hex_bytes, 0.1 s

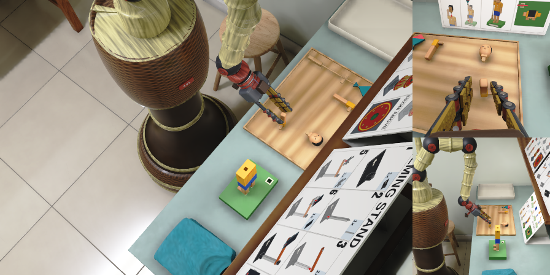R 82 1463 736, 59 75 -31, -48 1 -88, 37. Base. Camera 1541, -11 91 41, 99 12 0

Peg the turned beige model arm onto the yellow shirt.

7F280C808800800800B7B800800800
